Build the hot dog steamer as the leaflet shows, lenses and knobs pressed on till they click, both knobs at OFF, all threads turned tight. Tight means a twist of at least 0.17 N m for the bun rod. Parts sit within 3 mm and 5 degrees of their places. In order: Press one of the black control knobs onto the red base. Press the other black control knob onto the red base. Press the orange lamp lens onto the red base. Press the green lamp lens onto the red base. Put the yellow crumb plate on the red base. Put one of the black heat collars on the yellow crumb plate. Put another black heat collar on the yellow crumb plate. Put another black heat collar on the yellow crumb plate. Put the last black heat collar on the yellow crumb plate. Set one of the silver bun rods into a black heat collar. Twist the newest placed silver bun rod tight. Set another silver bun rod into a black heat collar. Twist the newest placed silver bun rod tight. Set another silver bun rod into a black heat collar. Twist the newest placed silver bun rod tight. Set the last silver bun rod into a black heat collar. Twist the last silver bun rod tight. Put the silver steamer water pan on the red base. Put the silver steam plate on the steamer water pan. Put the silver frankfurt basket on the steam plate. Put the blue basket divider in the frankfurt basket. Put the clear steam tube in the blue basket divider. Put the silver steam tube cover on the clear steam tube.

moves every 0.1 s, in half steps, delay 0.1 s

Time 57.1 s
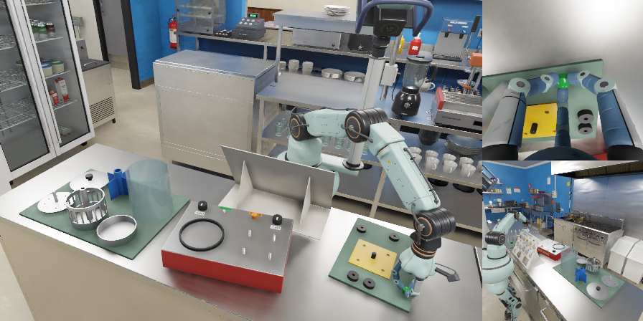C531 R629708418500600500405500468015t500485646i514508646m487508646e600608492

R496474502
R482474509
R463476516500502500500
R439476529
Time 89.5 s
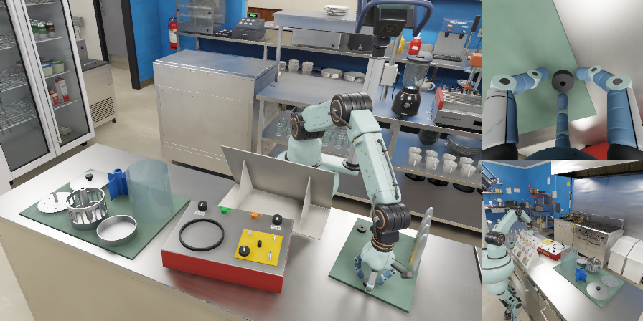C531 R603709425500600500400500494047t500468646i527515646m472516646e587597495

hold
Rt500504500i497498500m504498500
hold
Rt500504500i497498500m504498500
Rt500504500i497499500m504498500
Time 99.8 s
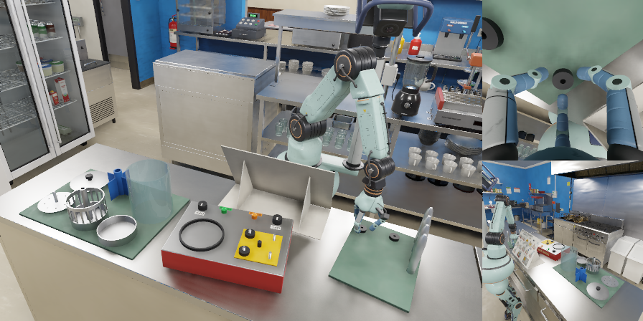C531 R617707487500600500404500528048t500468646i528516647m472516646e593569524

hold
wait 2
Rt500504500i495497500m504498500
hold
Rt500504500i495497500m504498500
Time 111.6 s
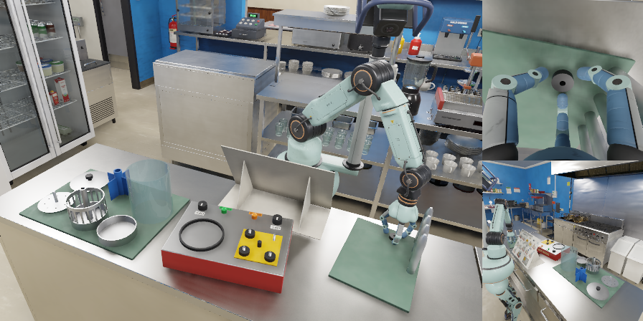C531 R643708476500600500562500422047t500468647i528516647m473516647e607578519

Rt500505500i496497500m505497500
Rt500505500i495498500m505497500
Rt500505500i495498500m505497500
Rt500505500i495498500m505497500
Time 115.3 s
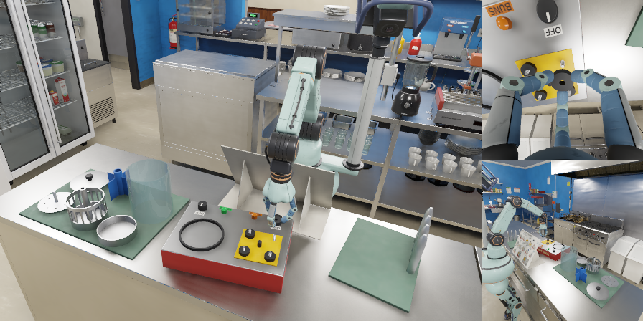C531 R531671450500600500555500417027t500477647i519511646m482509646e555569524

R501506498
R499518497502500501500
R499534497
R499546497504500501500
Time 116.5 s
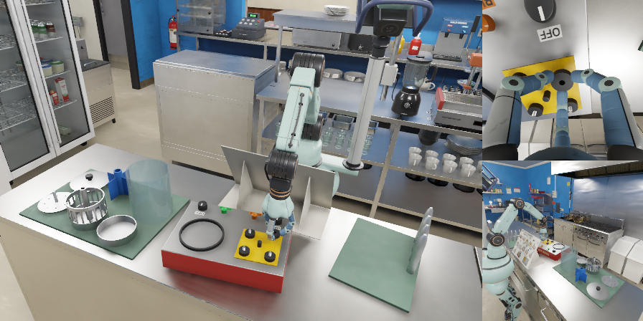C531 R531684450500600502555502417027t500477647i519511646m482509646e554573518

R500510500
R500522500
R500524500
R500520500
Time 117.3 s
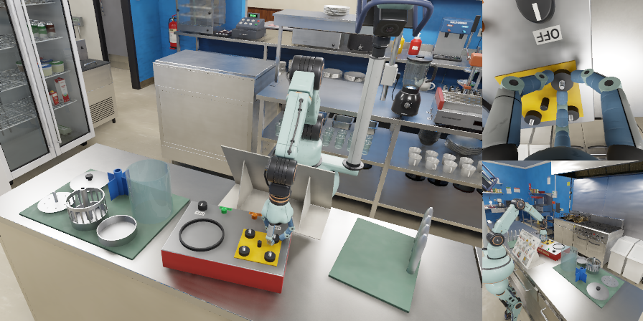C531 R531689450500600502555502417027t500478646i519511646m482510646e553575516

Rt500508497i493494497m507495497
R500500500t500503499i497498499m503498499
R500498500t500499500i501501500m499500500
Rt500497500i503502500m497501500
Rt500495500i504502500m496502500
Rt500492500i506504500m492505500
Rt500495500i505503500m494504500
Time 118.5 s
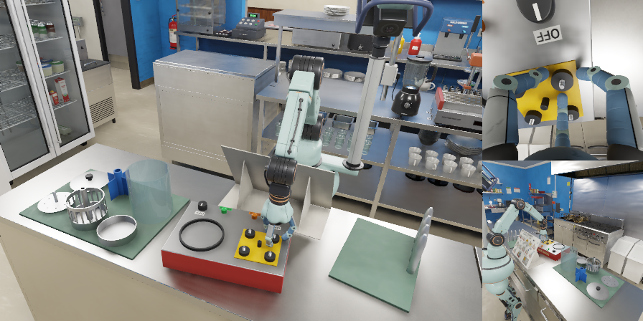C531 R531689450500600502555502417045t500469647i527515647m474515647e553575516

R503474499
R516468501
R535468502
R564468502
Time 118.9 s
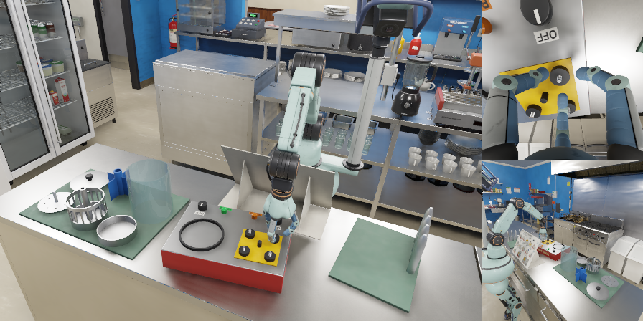C531 R533683450500600502555502417045t500469647i527515647m474515647e554573518

R587472501
R603474495
R606478490500498500500
R604480489500496500500
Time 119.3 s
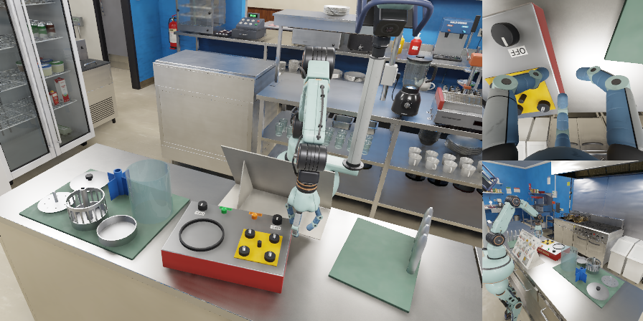C531 R552677449499600502556502417045t500469647i527515647m474515647e562569522

R606480487
R606482487499498497500
R608482487499496497500
R604482489498496499500
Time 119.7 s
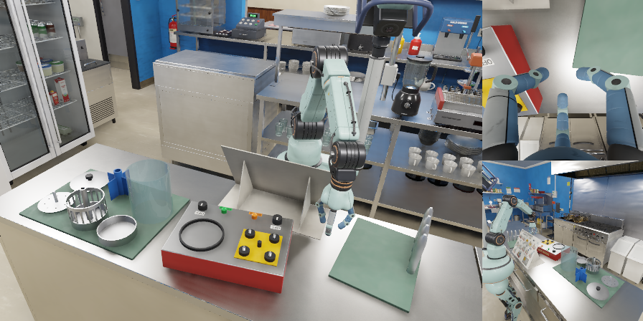C531 R575673447499600502557502418045t500469647i527515647m474515647e571568522

R607480489498496499500
R606482487
R607482486499498497500
R607484486499496497500
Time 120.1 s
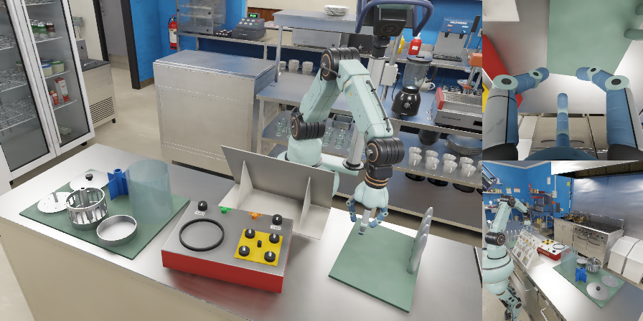C531 R598669444499600501559502419045t500469647i527515647m474515647e580569521

R608482487498496499500
R608486487498496499500
R608488487
R599494486
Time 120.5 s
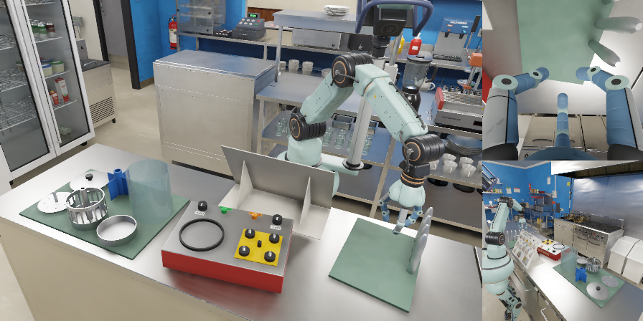C531 R622665441499600500562501421045t500469647i527515647m474515647e590573518

R589500486499498497500
R571504488
R549506492
R522504496
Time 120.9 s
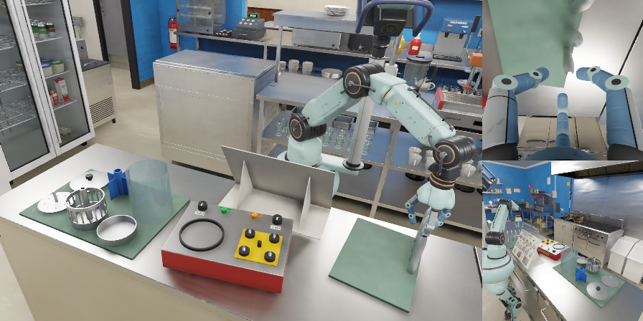C531 R640665439500600500562500422045t500469647i527515647m474515647e599579513

R506500499500500500500
hold
hold
R498514499m501500500
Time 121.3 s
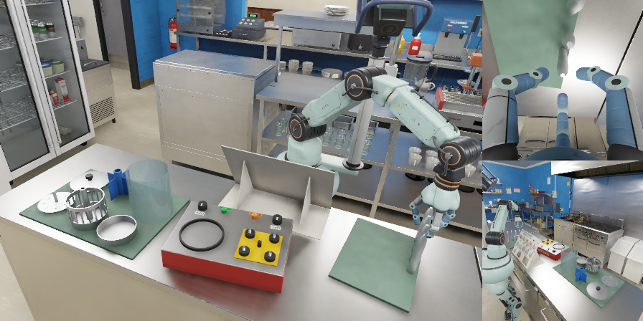C531 R642666439500600500562500422045t500469647i527515647m474515647e601581512

R498528499t500504498i495497498m506497498
R499540497t500503500i498499500m502499500
R499546497t500504499i495497498m505497498
R500548500t500508498i489494496m510494496
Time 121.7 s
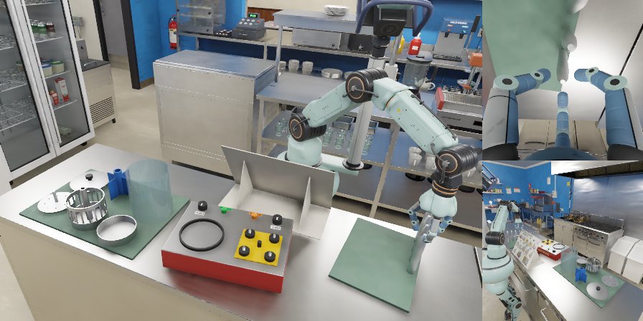C531 R641672438500600500562500422039t500472646i524514646m477514646e601582511

R500546500t500500501i501500501m499500501
R500536500
R500528500
R500516500t500498500
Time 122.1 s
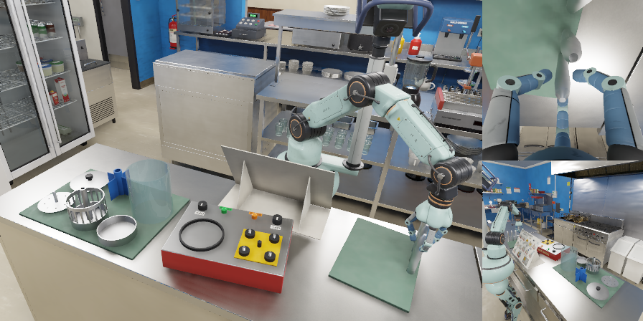C531 R641681438500600500562500422036t500473647i523513646m478513646e602585509

Ri501501500
Rm499501500
hold
R500500500t500505500i496498500m505497500
Rm505497500
Rt500505500i496498500m505497500
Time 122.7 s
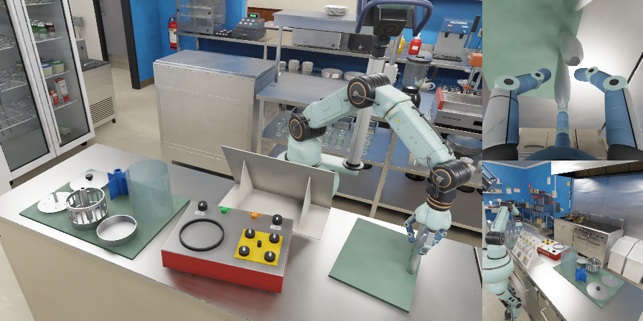C531 R641683438500600500562500422038t500473646i524513646m477513647e603586508

Rt500505500i496498500m505497500
Rt500505500i496498500m505497500
Rt500505500i496498500m505497500
Rt500505500i496498500m505497500
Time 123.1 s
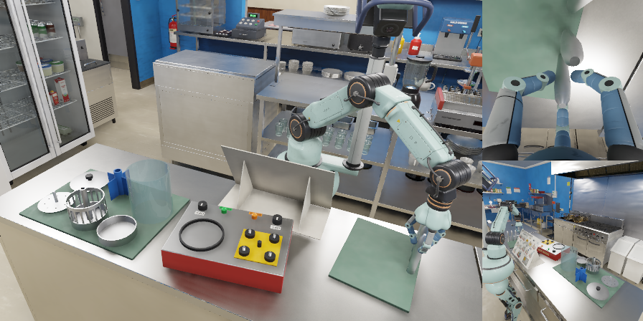C531 R641683438500600500562500422024t500480647i519511647m483510647e603586508

Rt500499500i496497500m501499499
Rt500504498i494497497m507496496
Rt500513494i485491491m517490490
Rt500517492i482490489m521488488
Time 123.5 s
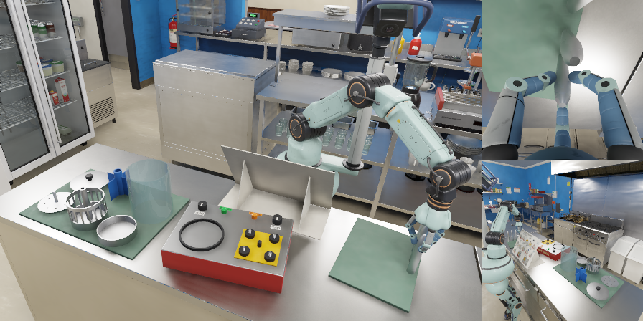C531 R641683438500600500562500422020t500482647i516509647m485508647e603586508

Rm520489488
R500496500
R500482500
R500466500
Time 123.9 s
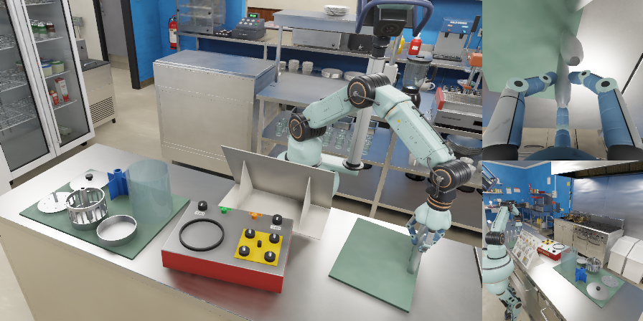C531 R641682438500600500562500422018t500483646i516509646m486508647e603586508

R497460501500498500500
R490462500500496500500t500516492i481489489m520488488
R468468500500488500500t500518490i479488486m522487485
R444476500500478500500t500520489i476486484m525485483
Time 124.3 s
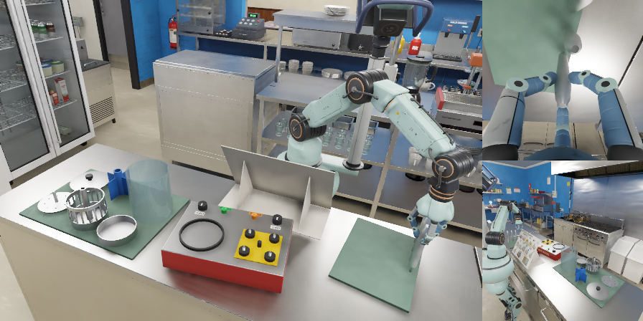C531 R640674438500600500564500423018t500483646i515509646m486508647e601583510

R419478498500470500500t500521489i475486483m526485482
R403478499500464500500t500520489
R399478499500462500500
R395478498500460500500
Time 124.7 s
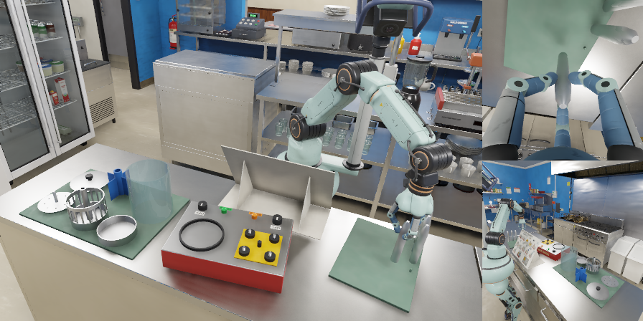C531 R622669438500600500580500441017t500483646i515509646m486508646e593577513

R395478498502460501500
R395478498501460503500
R399480499499460502500
R395478498500458500500
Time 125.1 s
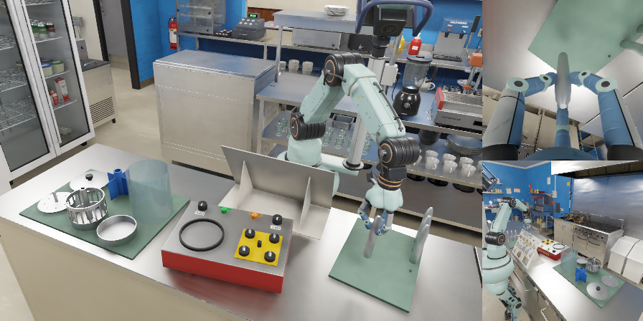C531 R599665437500600500594500467017t500483646i515509646m486508646e582572517

R395478498500460500500
R395478498499460502500
R398480500501460503500
R396480499502460501500
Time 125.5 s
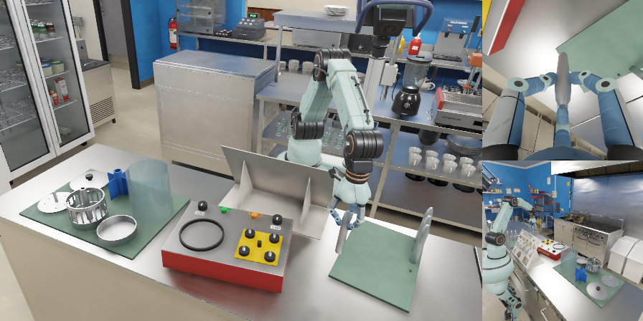C531 R576661437500600500600500496017t500483646i515509646m486508646e573570519

R395478498500460500500
R397480498499460502500
R397478498499460502500
R398480500502460501500i476485483
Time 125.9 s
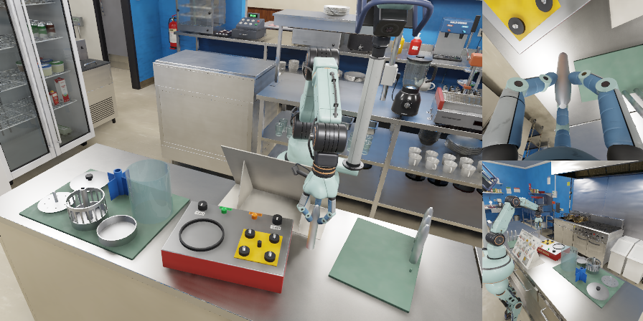C531 R553656437500600500596500527017t500483646i515509646m486508646e565570520

R399480499499460502500
R396480497499460502500
R396480499500460500500
R396480499500460500500
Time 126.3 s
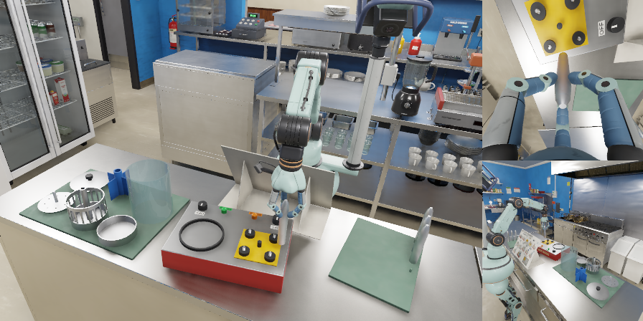C531 R531652436500600500584500554017t500483646i515509646m486508646e557572519

R402482498499462502500
R412482498499466502500
R433486498501474503500
R457492499502484501500
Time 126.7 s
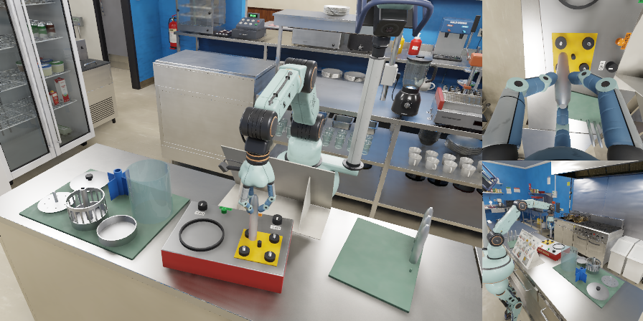C531 R511648436501600500567500574017t500483646i515509646m486508646e547577515

R478496500500492500500
hold
R502498501
hold
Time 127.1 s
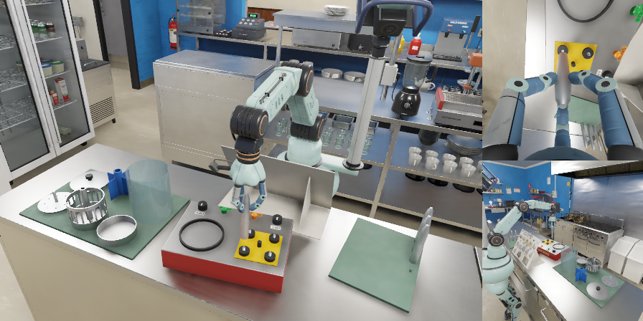C531 R506647436500600500563500578017t500483646i515509646m486508646e544580514

R501502498
R501514498499500502500
R503530499
R504538501
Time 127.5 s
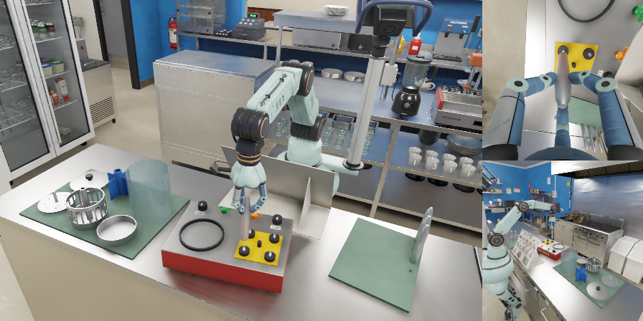C531 R507650436500600500563500578017t500483646i515509646m486508646e544580514

R502540501
R500530500
R500520500
R502516501
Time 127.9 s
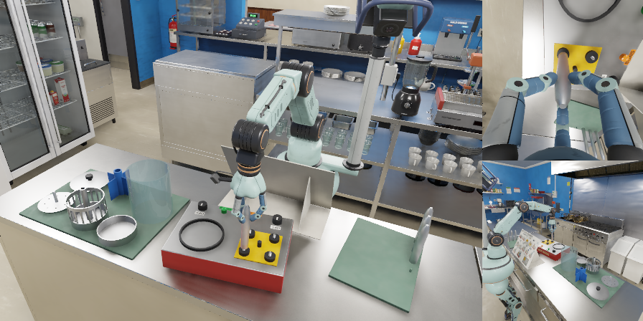C531 R507657436500600500563500578017t500483646i515509646m486508646e544580514

R500514500
R500508500
hold
hold
R501504498500532500500
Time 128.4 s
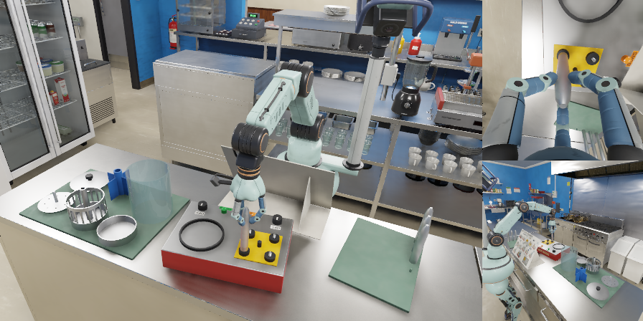C531 R507659436499600500563501578017t500483646i516509646m487508646e544580513

R501504498500570500500
R501504498500596500500
R499504497500608500500
R499502497500616500500
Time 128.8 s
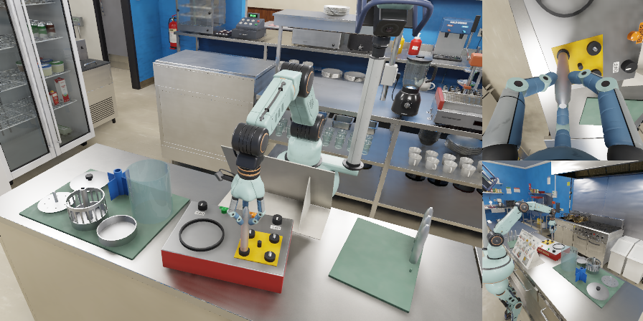C531 R507659436499600500590501544017t500483646i516508646m487508646e544580513

R499502497500616500500m524485483
R498502499500618500500
R498502499500620500500
R498502499501620498500
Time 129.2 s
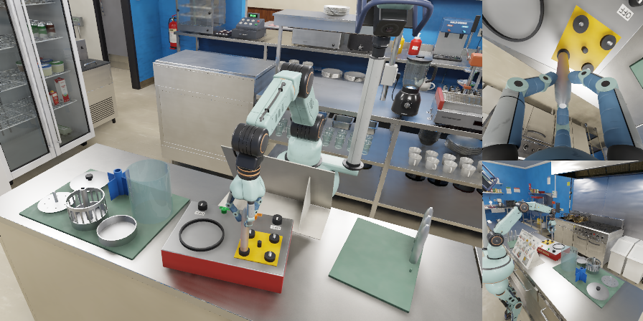C531 R506659436499600500592501462017t500483646i516508646m487508646e544581513

R498502499501616498500
R500502500500616500500
R500502500500616500500
R500502500500616500500
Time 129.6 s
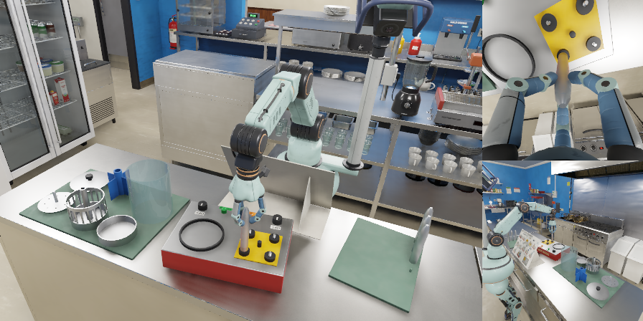C531 R506659436500600501528501404017t500483646i516508646m487508646e544581513

R500502500500616500500
R500500500500616500500
R500500500500616500500
R502500501500616500500
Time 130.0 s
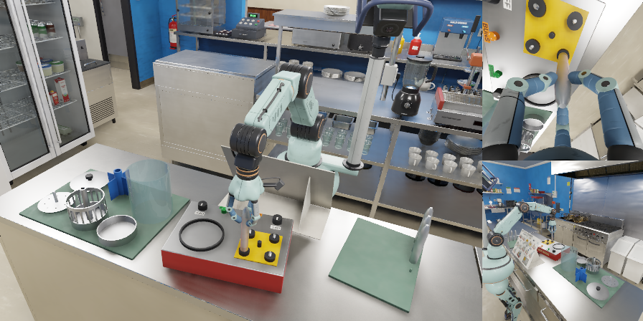C531 R506659436500600501445501416017t500483646i516508646m487508646e544581513

R502500501500618500500
R502500501500616500500
R502500501500616500500
R502500501500616500500
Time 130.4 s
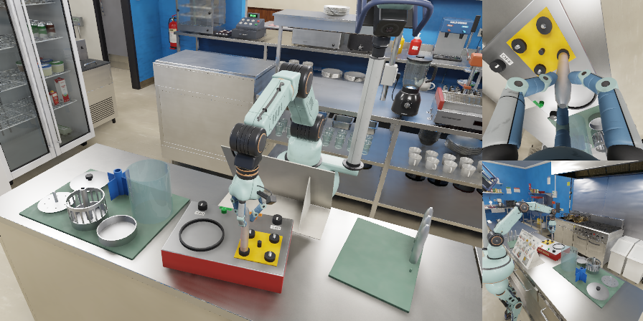C531 R506659436501600500401501488017t500483646i516509646m487508646e544581513

R503500499500618500500
R503500499500616500500
R503500499500616500500
R503500499500616500500
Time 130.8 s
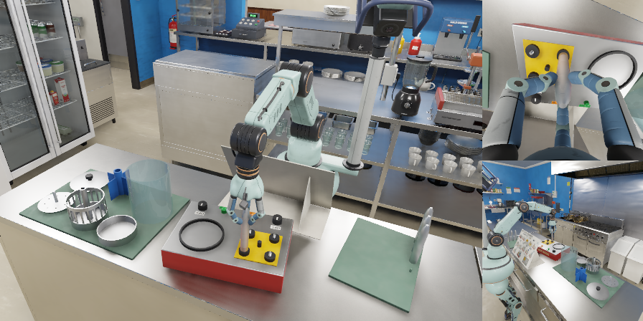C531 R507659436501600499426501568017t500483646i516508646m487508646e544580514

R503500499500614500500
R501500498500602500500
R501498498500584500500t500521488m523484483
R501498498500550500500
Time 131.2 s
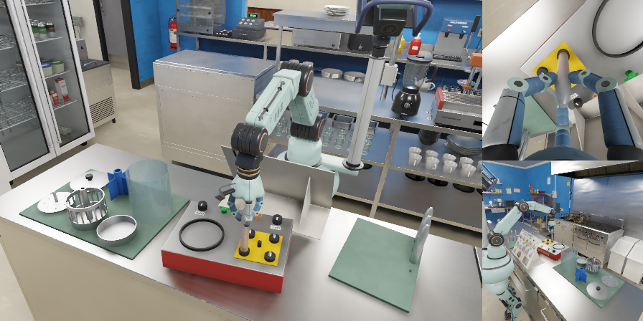C531 R507659436500600499500501600017t500483646i516508646m487508646e544580514

hold
hold
hold
R503500499t500511495i486493493m513491493
R503498499t500499500i499500500m501500500
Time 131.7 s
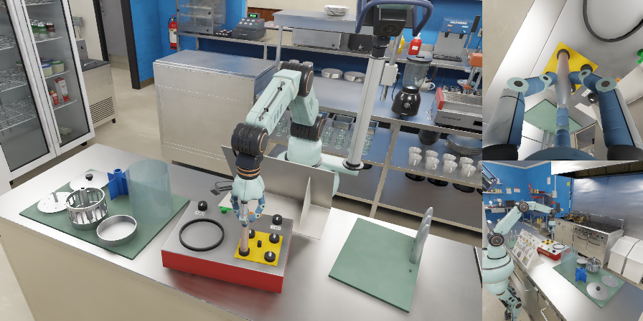C531 R507659436500600499522501598017t500483646i516509646m487508646e544580514

Rt500498500i502501500m498501500
Rt500496500i503502500m497502500
Rt500495499i504502499m493503499
Rt500496500i503503500m494503500
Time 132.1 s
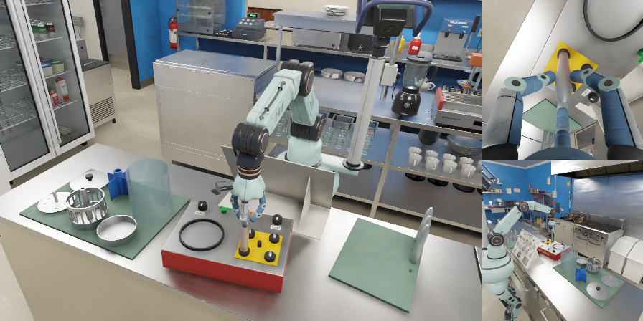C531 R507659436500600499521501598025t500479646i519510647m484509647e544580514

Rm496502500
Ri500501500
hold
Ri499499500
R499500502500482500500
R499502502500450500500
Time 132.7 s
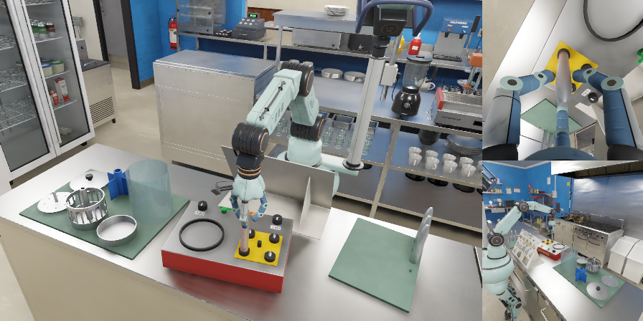C531 R507659436500600499521501598032t500476646i521512646m479512647e544580514

R499502502500420500500
R498502499500398500500
R498500499500386500500
R499500502500382500500
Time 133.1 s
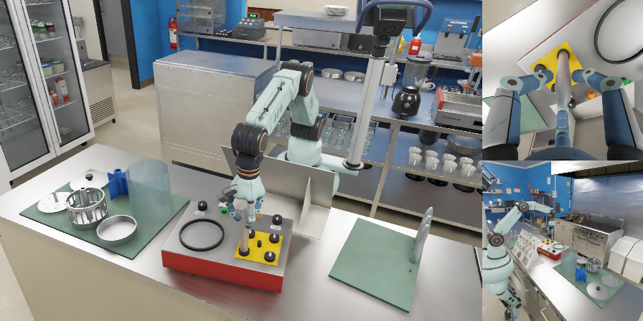C531 R507659436500600499468501595032t500476646i520512646m479512647e544580514

R499500502500384500500
R498500499500386500500
R498500499500384500500
R500500500500384500500
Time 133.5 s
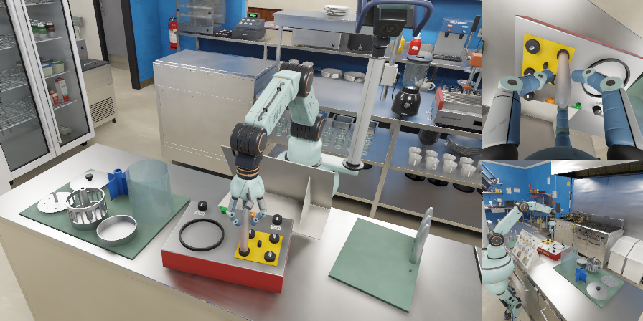C531 R507659436501600500407501537032t500476646i520512646m479512647e544581513

R500500500499382502500
R500500500499382502500
R500498500500382500500
R501500498500384500500
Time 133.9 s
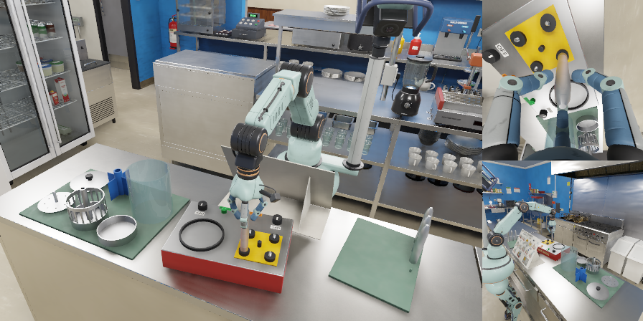C531 R507659436500600500412500452032t500476646i520512646m479512647e544581513

R501500498500384500500
R500500500500386500500
R500500500500384500500
R500500500500384500500
